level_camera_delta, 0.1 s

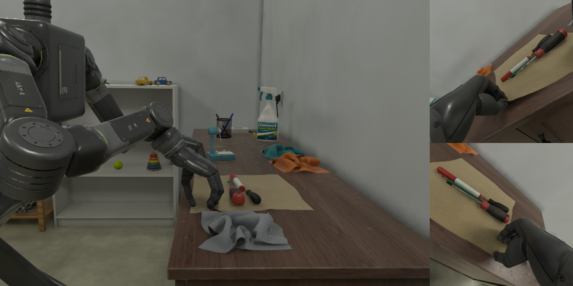R -28 290 790, 3 100 0, 100 -3 3, 25, tips 15 27 125, 21 66 126, 4 67 126, -12 67 121, -27 69 109. L -50 285 1043, 31 95 2, -95 31 -3, 0, tips 15 -42 125, 22 -55 127, 3 -48 126, -13 -47 122, -27 -49 110. Base. Camera 1108, 0 18 98, 100 -1 0

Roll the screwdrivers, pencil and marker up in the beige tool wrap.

R501501500500500500499t500501500i500500500m500499500r500499500l500500500 L500500500t501477491i498515494m501507496r500499500l500500500 B500500500
